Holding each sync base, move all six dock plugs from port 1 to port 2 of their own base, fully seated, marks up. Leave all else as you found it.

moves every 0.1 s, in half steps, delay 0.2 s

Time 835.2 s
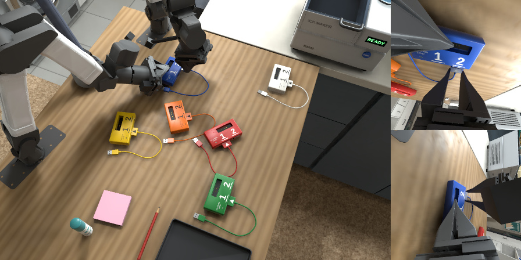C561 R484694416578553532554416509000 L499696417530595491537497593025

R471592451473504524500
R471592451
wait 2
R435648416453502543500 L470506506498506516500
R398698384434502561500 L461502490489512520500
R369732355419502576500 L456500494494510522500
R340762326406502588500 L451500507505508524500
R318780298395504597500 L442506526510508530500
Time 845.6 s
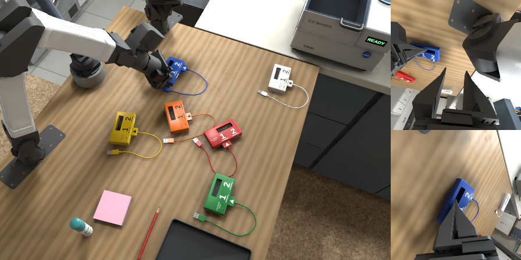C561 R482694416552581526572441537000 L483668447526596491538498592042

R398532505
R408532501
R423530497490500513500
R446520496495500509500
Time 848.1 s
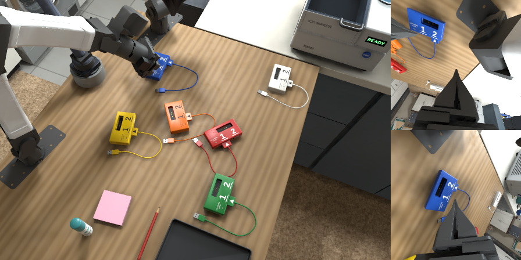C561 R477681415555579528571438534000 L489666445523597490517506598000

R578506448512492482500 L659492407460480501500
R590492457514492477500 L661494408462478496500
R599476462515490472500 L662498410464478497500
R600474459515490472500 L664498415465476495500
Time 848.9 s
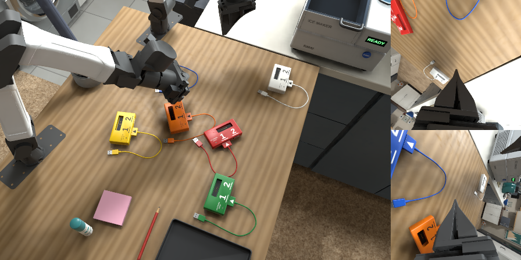C561 R501680395568566532562425524000 L528669426517595472489530595000

R595482452514492471500 L660528426467468498500
R594486451514492471500 L657538425464464497500
R592488450512492471500 L650548428464462497500
R587492454512492471500 L624566438463458500500
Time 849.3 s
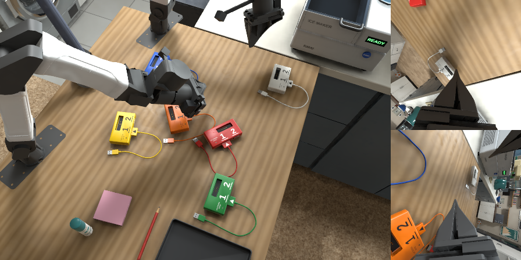C561 R514679386574558534555419519000 L549674418520592465476539589000

R578492459511492474500 L597578452465458504500
R562492472508492477500 L569572463468464502500
R547494483 L544560476473470502500
R532492493504492483500 L524546484
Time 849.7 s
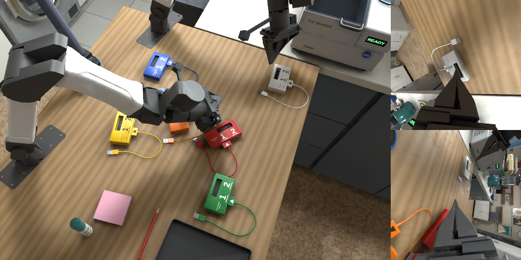C561 R524681377579550536548414515000 L564683410525587457461549578000

hold
hold
R514492503501494491500
hold
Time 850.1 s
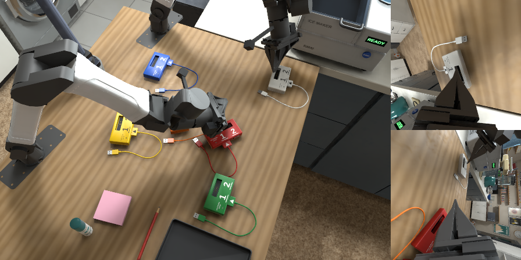C561 R528681375580546538544411514000 L567689408528584454454554570000

L500516500495496504500
hold
hold
L511530506499494498500
L523544510502492495500
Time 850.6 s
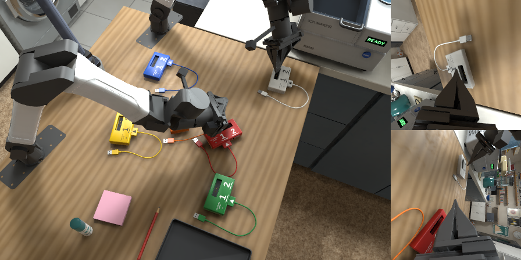C561 R528680376580545539543411514000 L568688407530583453454556569000

L521558513
L513572516505492502500
L499578524509492507500
L486572525512492513500
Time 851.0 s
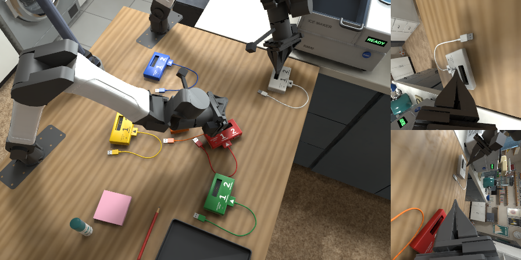C561 R528680376580545539543411514000 L570690407533582452455558568000

L469548513511496511500
L452528500508500510500
L433524491
L417522487
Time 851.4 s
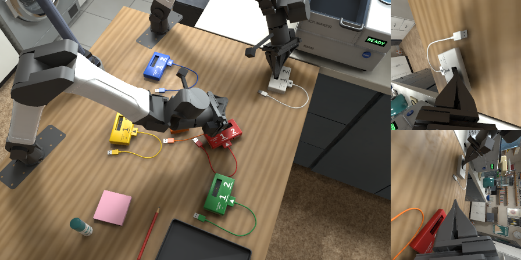C561 R528680376580545539543411514000 L569696408532583454454556569000

L403522479510502513500
L400522476
L412522480
L430520488
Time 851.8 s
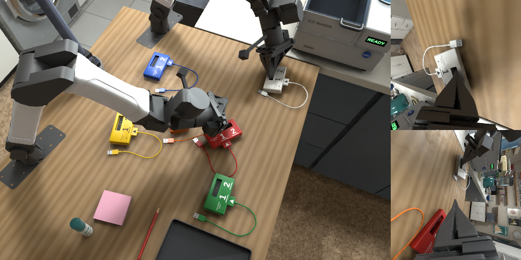C561 R528680376580545539543411514000 L563696405532583454455556569000

L454512493507498506500
L477500496503498501500
L496472495498500496500
L508442494493504494500
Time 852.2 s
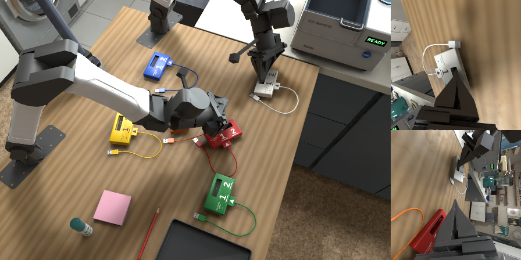C561 R528680376580545539543411514000 L557696402532583454455556569000

L513420495
L515402494
L516404491
L507426495493504494500
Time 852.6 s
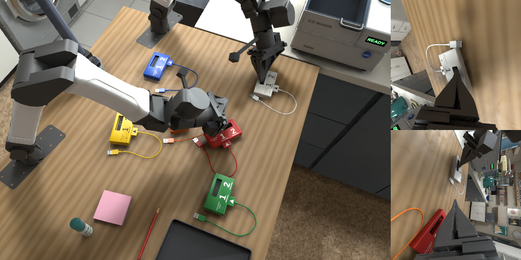C561 R528680376580545539543411514000 L557693402532583454454556569000

hold
L493474503
hold
hold
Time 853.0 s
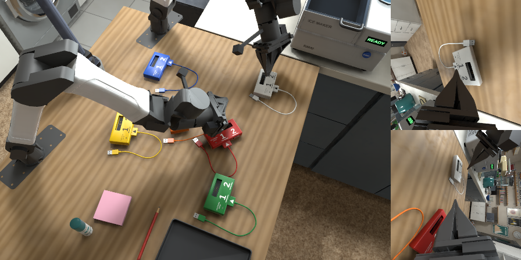C561 R528680376580545539543411514000 L559685401534581452456558568000

hold
hold
R517506510501500502500 L507490501508510494540
R524512521499504507500 L512502502521518494540
R540512535499508509500 L519500499534530488540
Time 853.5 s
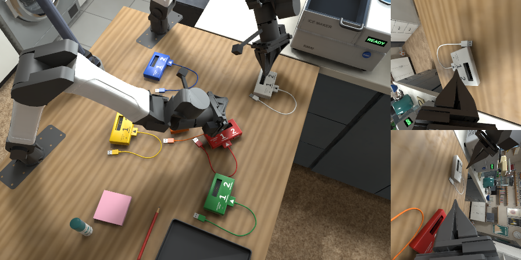C561 R528680376580545539543411514000 L559686401533582453455557569000

R556516546498512512500 L527502498548542485500
R567524557499512513500 L524512495556552484500
R573532561499514513500 L518522497563558485500
R575542556499514513500 L519530503566562488500
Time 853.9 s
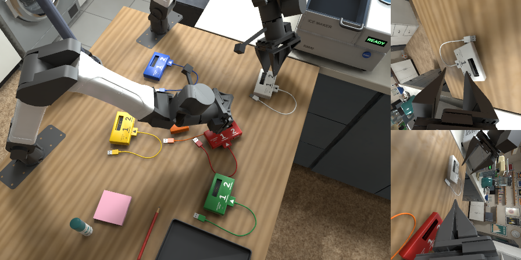C561 R532678379581544538542410514000 L562683400534583456465554576042

R572552550499516513500 L521536509570564491500
R569560547498516516500 L521542513571564493500
R566568546498516516500 L518546517569566494500
R556576542497516514500 L508550520567564494500
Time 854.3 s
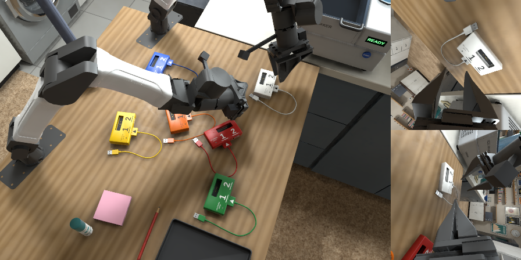C561 R544678389582544536542410512000 L567683396533589468492537593042

R545580536 L502550521562560498500
R533570523499512507500 L498546520552550500500
R527552513501510502500 L497536519541538500500
R521532504502508499500 L495526519
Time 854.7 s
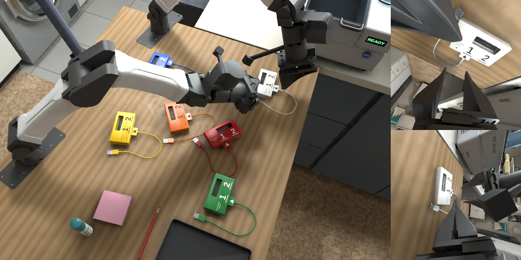C561 R553682396583545533544411511000 L571687395532593483519512597042

L496516517522516500500
L501512513
hold
hold
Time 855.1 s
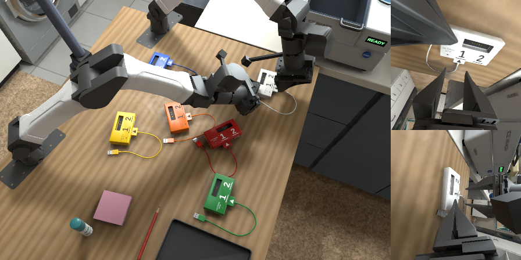C561 R555689397583547531546412510000 L571691396531595491533498594042

hold
hold
R527510498504504494500 L502516488497506499500
R539518495505504491500 L504524479492508497500
R543530493506504493500 L499536481491508499500
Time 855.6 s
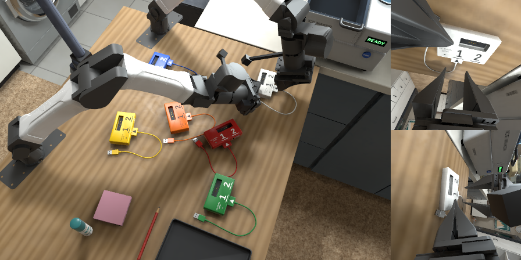C561 R555688397583546531546412510000 L571691397531595492534496594042

R533542495 L489548489494508502500
R519548492504502500500 L483544496498506505500
R509548490504502505500 L484532498498506505460
R499548487499502509500 L491518493497506503460
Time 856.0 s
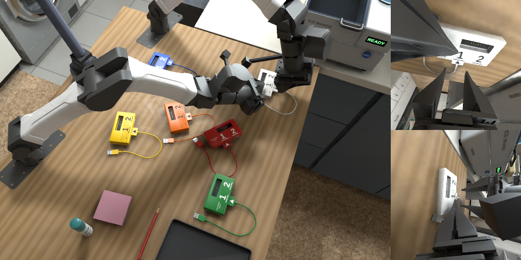C561 R559689397584544531543410509000 L571693396532594491535498594042

R490558487495502515500 L494512492496506502474
R481578484491502521500
R473594481487504527500
R471596482486504529500
R471596482
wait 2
R391718467472498570500 L552480479488498477500
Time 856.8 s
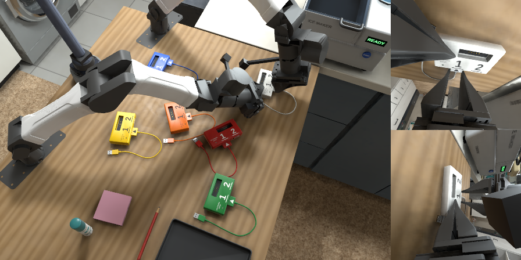C561 R558693397584545531545411510000 L570696397530595491536498593025

R318826456460492607500 L609448466477494453500
R264876456453486629500 L659412450467490429500
R236896457452482641500 L683390440460488419500
R277862451456488624500 L616434461476492452500
R332808450463496599500 L536482492495496493500
R402710462475500564500 L514494498502498504500
R462620477488502533500 L511496500502498506500
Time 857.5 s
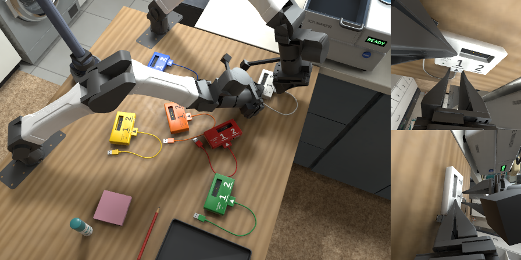C561 R557695398582547531546412511000 L572696396533594489535498594025

R473600481489502526500 L511494500
R472600484
L513492501
R467608488488500529500
